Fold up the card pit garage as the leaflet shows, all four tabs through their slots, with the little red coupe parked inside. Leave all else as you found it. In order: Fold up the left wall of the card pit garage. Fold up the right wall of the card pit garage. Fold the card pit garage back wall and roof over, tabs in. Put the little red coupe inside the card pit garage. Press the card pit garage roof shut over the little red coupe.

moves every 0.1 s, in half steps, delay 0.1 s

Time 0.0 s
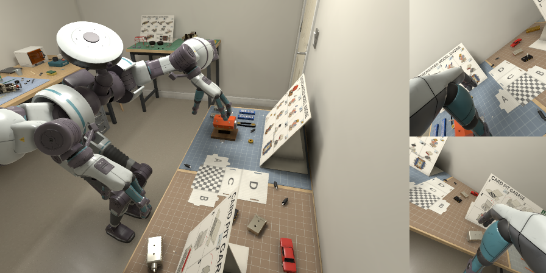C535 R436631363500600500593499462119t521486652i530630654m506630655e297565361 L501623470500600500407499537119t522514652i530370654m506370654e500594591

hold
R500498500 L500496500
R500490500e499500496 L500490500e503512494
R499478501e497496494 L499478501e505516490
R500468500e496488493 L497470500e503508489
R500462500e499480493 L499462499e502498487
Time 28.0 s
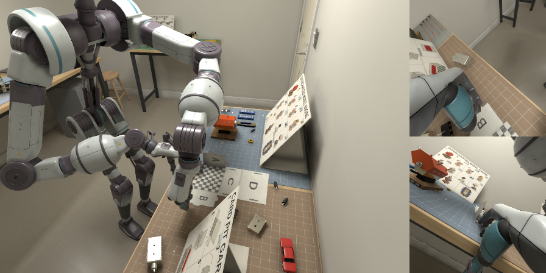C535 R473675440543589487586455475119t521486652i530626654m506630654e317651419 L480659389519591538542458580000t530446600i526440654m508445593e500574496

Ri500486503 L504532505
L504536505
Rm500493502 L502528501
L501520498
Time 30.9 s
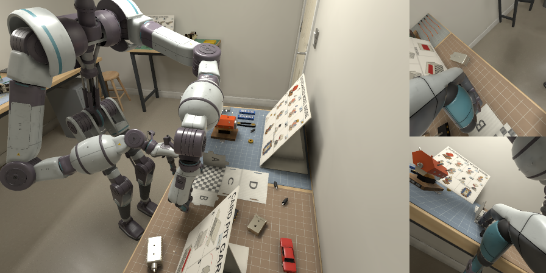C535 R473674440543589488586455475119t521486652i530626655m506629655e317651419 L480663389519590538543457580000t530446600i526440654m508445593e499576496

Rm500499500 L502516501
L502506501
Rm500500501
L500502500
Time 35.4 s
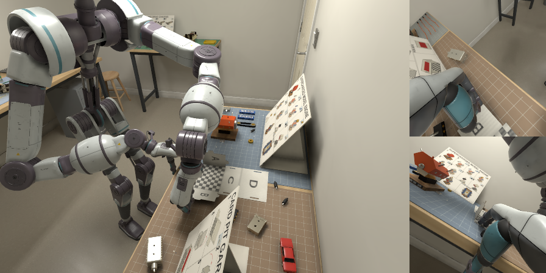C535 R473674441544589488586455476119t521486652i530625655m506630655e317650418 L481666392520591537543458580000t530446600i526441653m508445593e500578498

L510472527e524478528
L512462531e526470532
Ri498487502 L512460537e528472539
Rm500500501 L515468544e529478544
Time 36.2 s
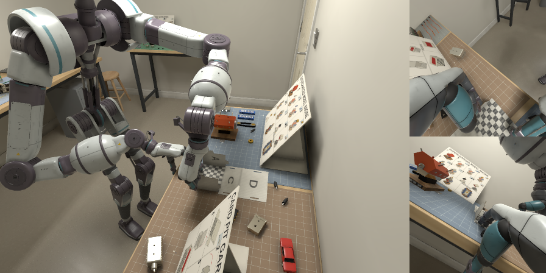C535 R473674441543589488586455476119t521486652i530625654m506630654e317650418 L488655407520591537543458580000t530446600i526440654m508445593e511571514

L556524532e512506534
Ri499487503 L552530524e508508526
L542536517e502512517
L533538510
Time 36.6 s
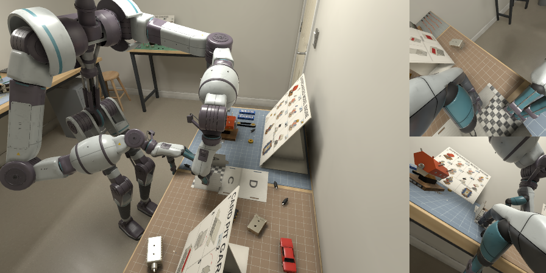C535 R473674441543589488586455476119t521486652i530625655m506630655e317650418 L499658415520591537543458580000t530446600i526441654m508445593e513572522

L521532506
L512526504
L503516502
Ri498487503
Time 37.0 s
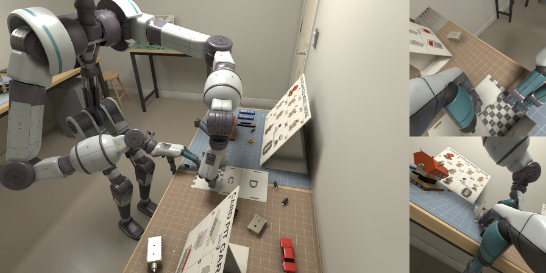C535 R473674441543589488586455476119t521486652i530625655m506631655e317650418 L503665417519591537543458580000t530446600i526441653m508445593e513575523

L502506501i500499500
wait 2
Li500497501
Rm500499500
Li499497501
Ri497487502
hold
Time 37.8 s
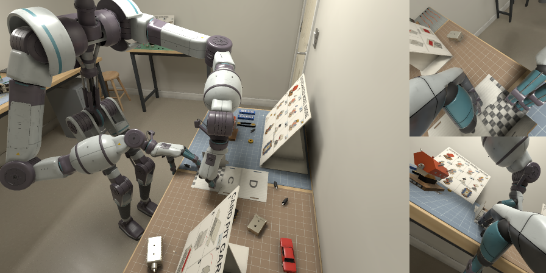C535 R473674441544589488586455476119t521486652i530625655m506630655e317650418 L503665417520591537543458580000t530446600i526441653m508445593e513575523

hold
hold
Li499497501
Ri498487503
hold
Rm501499500
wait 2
Li499496501
L503504500
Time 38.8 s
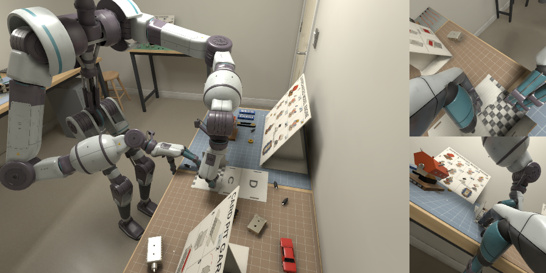C535 R473674441543589488586455476119t521486652i529626655m506630654e317650418 L503665417520591537543458580000t530446600i526441653m508445593e513575523

L500488493497500500500
L498468483496500502500
Rm499500500 L493452472492500504500i500498501
L490452463487500508500i500499500e502486497
L488464459486500509500i500501500
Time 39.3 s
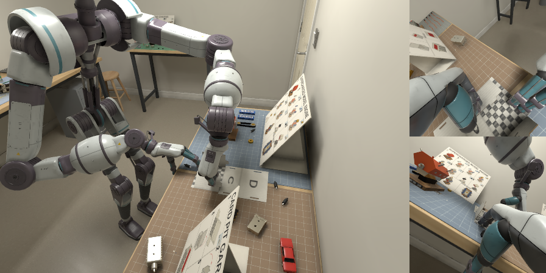C535 R473674441543589488586455476119t521486652i529625655m506630654e317650418 L503659414518592534543461581000t530446600i526439654m508445593e513574523

L491474456483500510500
L490484460486500509500
L494486468488500506500
Ri499487502 L497478488
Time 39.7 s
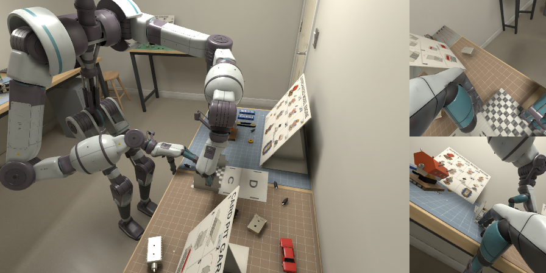C535 R473674441543589488586455476119t521486652i529625655m506630654e317650418 L500653405513596524545473585000t530446600i526440654m508445593e513574522

L503470510
L510478533
Ri498487503 L517496548e519492549
Ri498486503 L515518544e513502542
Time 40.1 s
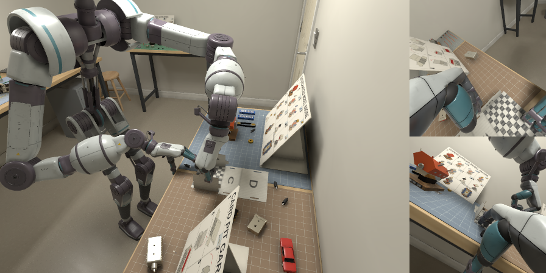C535 R473674440543589488586455476119t521486652i530625654m506630654e317650418 L500648406512597521545476586000t530446600i526440654m508445593e514572526

Ri498486503 L510528527e505510526
Ri498487503 L500526500e497512500
Rm501500501 L494514481e493506482
L494506478
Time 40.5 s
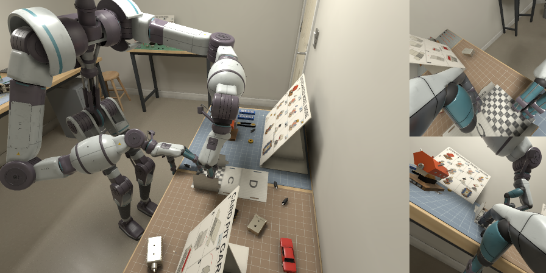C535 R473674441543589488586455476119t521486652i530625655m505630654e317650418 L502651412512597521545476586000t530446600i526440654m508445593e516574531

L498502486
L500502493
hold
Rm500500499 L501502498
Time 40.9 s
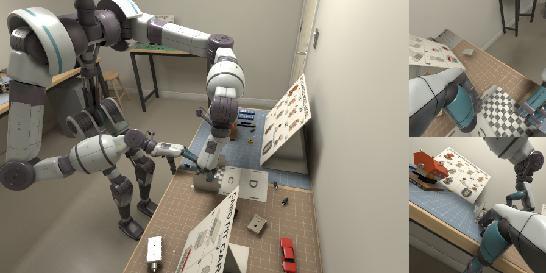C535 R473674441544589488586455476119t521486652i530625655m506631655e317650418 L501652409512597521546476586000t530446600i526440654m508445593e515574528

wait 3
L501502496
L500502493
hold
L500502497
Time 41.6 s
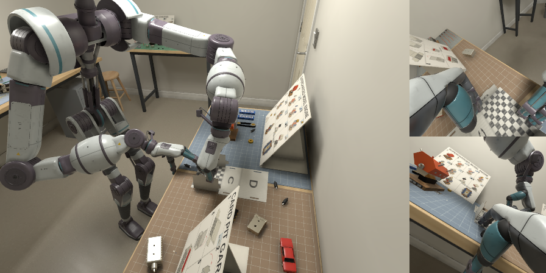C535 R473674441544589488586455476119t521486652i530625655m506631654e317650418 L501652408512597521546476586000t530446600i526440654m508445593e515574527

hold
L501502498
hold
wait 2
R499510494 L504490511
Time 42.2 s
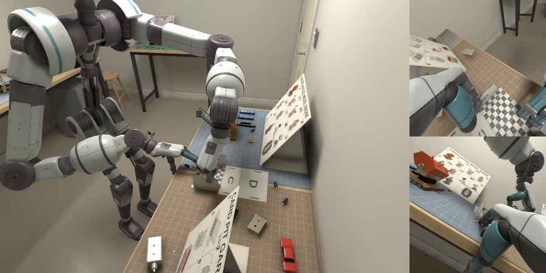C535 R473674441544589488586455476119t521486652i530625655m506631654e317650418 L501652408512597521545476586000t530446600i526440654m508445593e515574527

R502504494e513498490 L510476523500498500500
R508498493i499487502e520498487 L525452516502486501500
R512496494i499489502e523500490 L534444501503474502500
R512492494i499492501e522500491 L551460488505460504500
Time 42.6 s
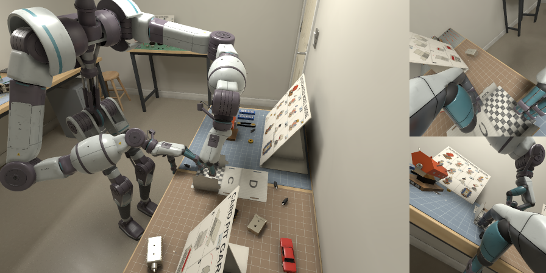C535 R474673440542590488586456476119t521486652i529619656m506631654e318650417 L504645411510597522540476588000t530446600i526440654m508445593e516571531

R509490492i499494501e519500492 L559488484508450503500
R504486485500502503500e511496486 L564506485508446503500
R496482479i500498501e500488477 L566508485507446500500
R483484462i501510498 L568508486507444500500
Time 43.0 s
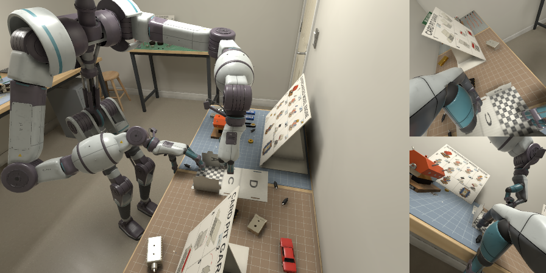C535 R475671438541590488587457475115t522486652i528613657m506631654e321650415 L516642409498596529509471595000t530446600i526440654m508445593e517567529

R473490450i501515497 L565508486507444500500
R467500443i501515496 L562512487507446500500e492490477
R471506448 L565512486507446500500e492488474
R482510467 L567510487506446499500e490492470
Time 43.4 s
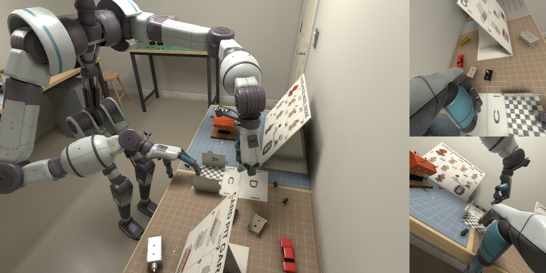C535 R470669428541590488587457475119t522486652i529627654m506631654e316644408 L529644406485594531472466590000t530446600i526440654m508445593e516566525

R494512485 L566512489506446499500e490498467
R500516497 L566510489506444499500e488496463
R499524502 L566512489507444500500
R499524502 L567514487507446500500
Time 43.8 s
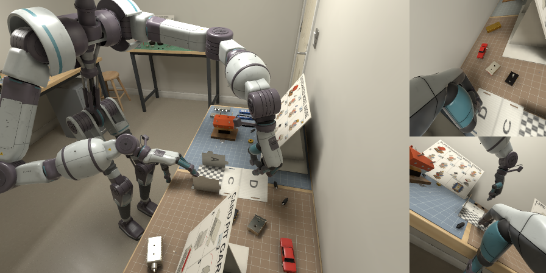C535 R469672425541591488587458475119t522486652i529625655m506631654e313641406 L542646404472592527440461570000t530446600i526440654m508445593e513565518

R498522499 L565522486507448500500
R497518500 L554542488506460499500
R497518500i501505498 L542556491504474498500
R500516500 L525558494
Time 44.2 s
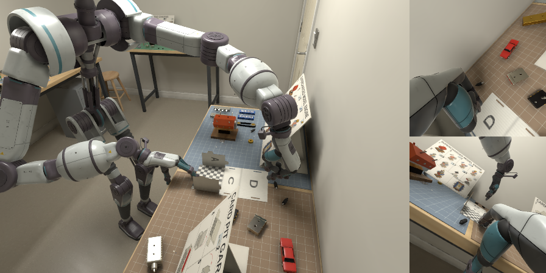C535 R468674425542590488586456475119t522486652i529628654m506631654e311642408 L554651402463590520422457545000t530446600i526440654m508445593e508567507

Ri501503499m500498501 L515544494
L507528498500500497500
L504514498
Rm499496501
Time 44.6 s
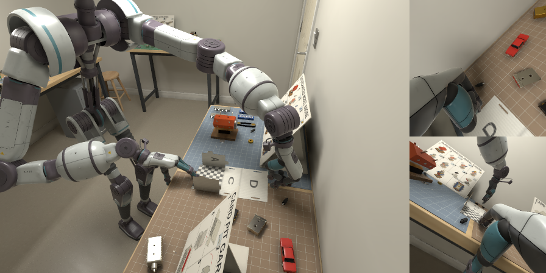C535 R468675425543589487586455475119t522486652i530630653m506633654e310643409 L556659401463591520420458543000t530446600i526440654m508445593e503572501

hold
hold
Rm499495501 L503520512500494500500
L506538522500490500500e508510519
L507542520
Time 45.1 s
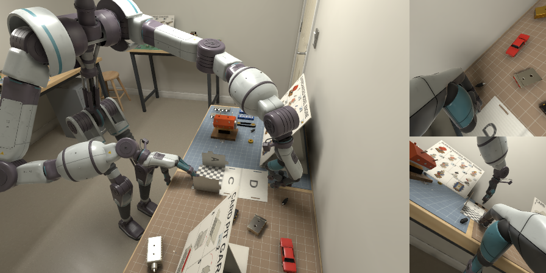C535 R468675425543589487586455475119t521486652i530630653m506632654e310643409 L556660402463591519419458542000t530446600i526440654m508445593e504573502

Rm500494502 L505530506
Rm500494502 L500522500
Rm500494502 L498518499
R501512498 L503508500
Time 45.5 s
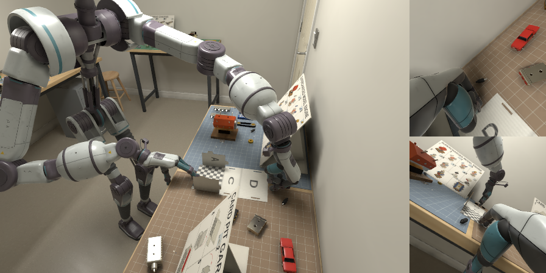C535 R468675425543589487586455475119t521486652i530630653m506632654e310643409 L557667404462591518418458539000t530446600i526440654m508445593e504576503

Ri501501499m500493501 L503506500i500501500
hold
Li500499500
Rm499493501 L500504500i500498501
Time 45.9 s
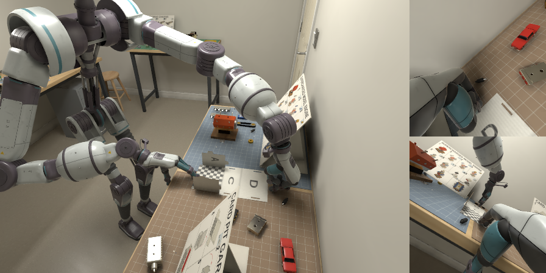C535 R468675425543589487586455475119t521486652i530629654m506631654e310643409 L557667404462591518418458539000t530446600i526442653m508445593e503576503

Ri500502499 L493504502
L488504503i499497501
Rm499493502 L485504504
L485504504502500501500
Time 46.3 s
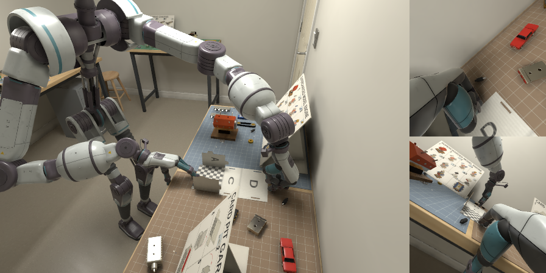C535 R469675425543589487586455475119t521486652i530629654m506631654e311643409 L556667405463591518418459539000t530446600i526441653m508445593e504576504

L486506502i500498501
Ri501503498m500492501 L490504500
Ri501504498 L493496500
Ri501505498 L493482500i500501500
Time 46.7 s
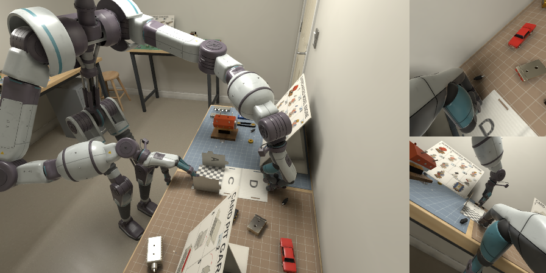C535 R469675425543589487586455475119t521486652i530629654m506631655e310643409 L554666405463591518418459539000t530446600i526438654m508445593e506575507

Ri501505497 L489462502
Ri500506497 L486448502i500504499e520466523
Ri500506497 L478446503i500505499e521462526
L474452505
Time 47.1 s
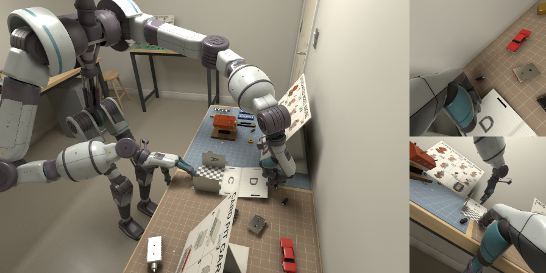C535 R469675425543589487586455475119t521486652i530630653m506631654e310643409 L552658406463591518418459539000t530446600i525434656m508445593e508571510

Ri500506497m500492502 L474464505i501509497
Ri500506497 L489476504i500502499
Ri501507497 L514498495i500501500
Rm500491502 L540518487
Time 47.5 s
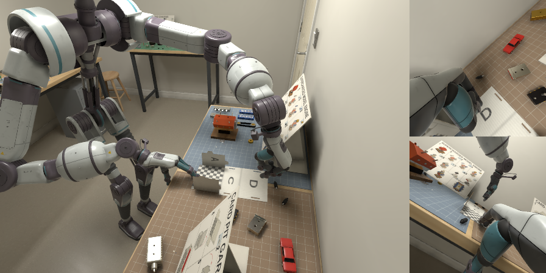C535 R468675425543589487586455475119t521486652i530631653m506631654e310643409 L548652407463591518418459539000t530446600i526442653m508446593e512566515

Ri500501500 L549548484
Ri500498501 L541568488
L523568492
L510550497
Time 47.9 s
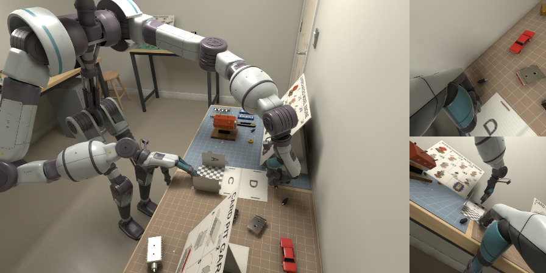C535 R468675425543589487586455475119t521486652i530631653m506631654e310643409 L556661405461590518419457539000t530446600i526440654m508445593e506572506

Rm500491501 L501528498
hold
hold
hold
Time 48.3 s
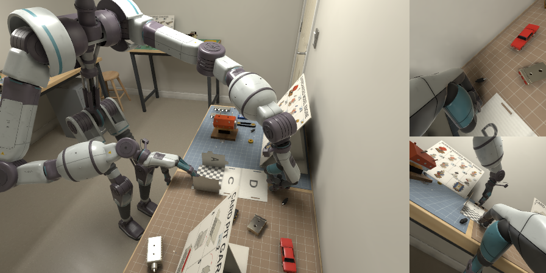C535 R469675425543589487586455475119t521486652i530631653m506630654e311643409 L557666404462591518418458539000t530446600i526440654m508445593e504576503

Ri499499500 L503506500
Rm499491502 L503510500
L494510501e502496504
Ri500499501 L485508504
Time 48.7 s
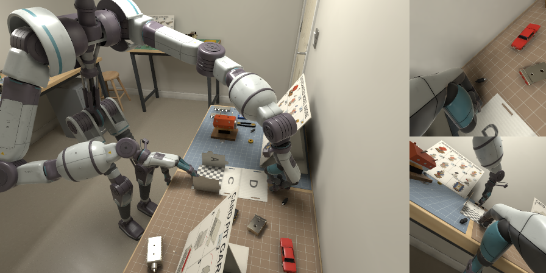C535 R469675425543589487586455475119t521486652i530630653m506631654e311643409 L557667404462591518418458539000t530446600i526441653m508445593e503576503

L479508504i500499500
L479508504
Rm500490502 L482508504
L486506502i500498501
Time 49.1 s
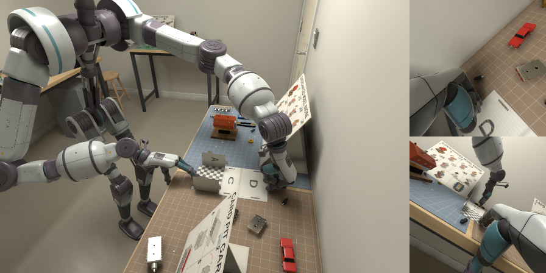C535 R469675425543589487586455475119t521486652i529629654m505630654e311643409 L554667405463591518418459539000t530446600i526440654m508445593e505575506

L489498502i500501500
L489486502i500501500
Rm500491502 L486468502i500504499
L483452502
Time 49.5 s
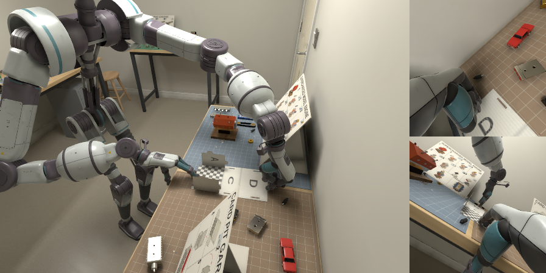C535 R469675425544589487586454475119t521486652i530629654m506630654e310643409 L553665406463591518418459539000t530446600i525434655m508445593e507574508

Ri501501500 L478448503i501507498
L472452504i502511497e518468523
Ri501502499 L472466504i502511497e514474518
Rm500492501 L490476503i500502499
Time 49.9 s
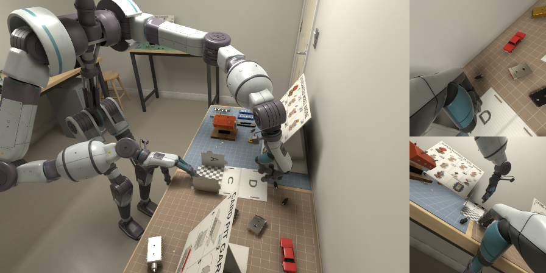C535 R468675425544589486585454475119t521486652i530630654m506630655e310643409 L548654406463591518418459539000t530446600i526440654m508445593e511569513

L519498494
L547516487
Ri499500500 L552542484
L542564487i500499501
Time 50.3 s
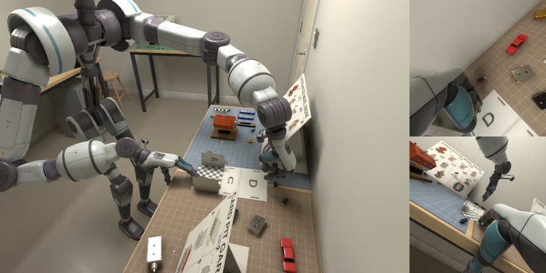C535 R468675425543589486586455475119t521486652i531630653m506630654e310643409 L553654405462591518418458539000t530446600i526441653m508446593e510568511

Rm500493502 L523566492
L510552497i500501500
L501528498i500501500
hold
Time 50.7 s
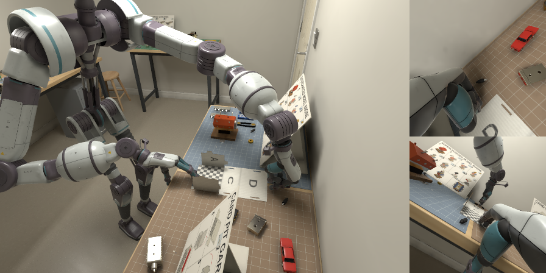C535 R468675425543589486586455475119t521486652i530630653m506630655e310643409 L557665404462590518418457539000t530446600i526440654m508446593e504575503

hold
hold
L503508500
Rm500493501 L503510500
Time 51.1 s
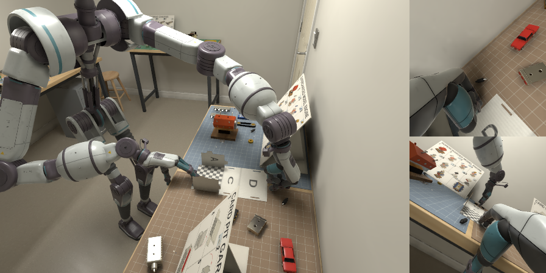C535 R468675425543589486586455475119t521486652i530630653m506630655e310643409 L557666404462591518418458539000t530446600i526440654m508446593e504576503

L494510501
L486508502i500499500e509494514
L476508505
L472506507
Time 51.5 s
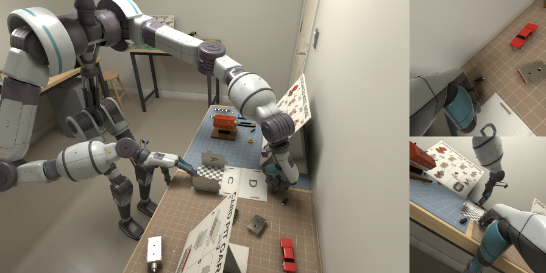C535 R468675425543589487586455475119t521486652i530630653m506630654e310643409 L555667405462591518418458539000t530446600i526441653m508446593e504576504

L478506506i500498501
L486506505
L489500502i500502500
Rm500494502 L489488502
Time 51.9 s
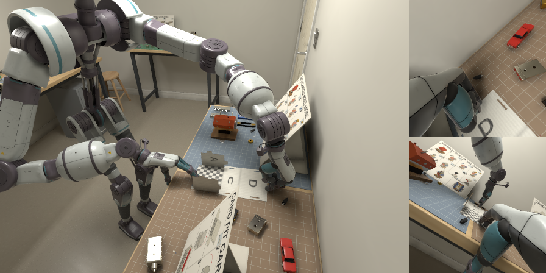C535 R468675425543589486586455475119t521486652i530630653m506630654e310643409 L553666405463591517418459539000t530446600i525436655m508446593e507575508

L486472502
L483456502i501506498
L478450506i501509498
L472456507i502512497e516470522
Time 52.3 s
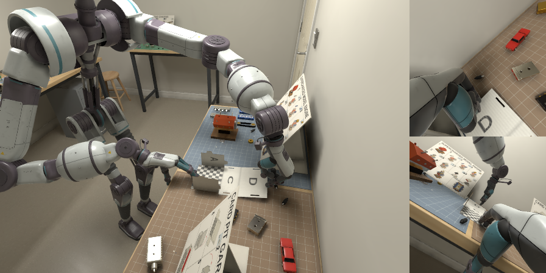C535 R468675425544589486585454475119t521486652i530630653m506630654e310643409 L551659406463591517417459539000t530446600i524429657m508446593e509572511

L474470505i502514496
L489478502
L520496493i500501500
L551512485
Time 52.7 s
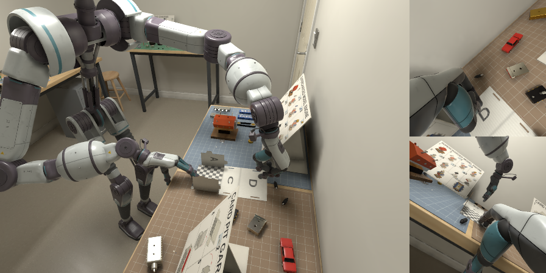C535 R468675425543589486586455475119t521486652i530630653m506631655e310643409 L547653407463591518418459539000t530446600i526442653m508446593e512567515

L556540485i500498501
L544564488i500501500
L523566492i500501500
L508552496i500501500
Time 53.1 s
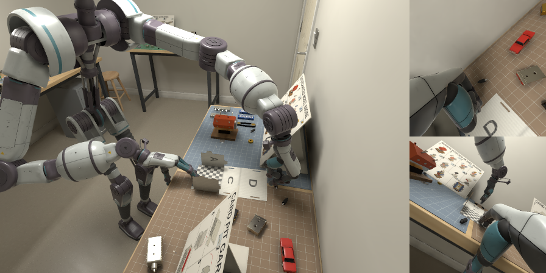C535 R468675425543589486586455475119t521486652i530630653m506630655e310643409 L556661405461590518419457539000t530446600i526440654m508446593e506572506

L501528498
L502514501
hold
hold
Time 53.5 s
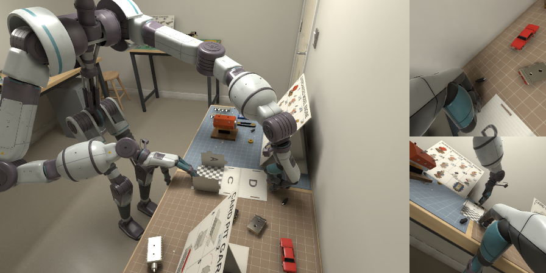C535 R468675425543589486586455475119t521486652i530630653m506630655e310643409 L557666405462591518418458539000t530446600i526441653m508446593e503576503

L500506500500512500500
L499508504500524500500e504498505
L496510505500520500500
L495508504
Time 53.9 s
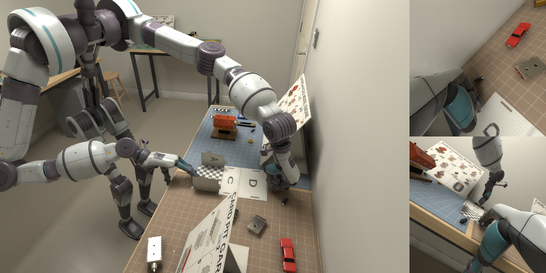C535 R468675425543589486586455475119t521486652i530630653m506630655e310643409 L557667405464591522423458547000t530446600i526441653m508446593e504576503

L489508502
L486506502
L485506504
Rm500493501 L488506503
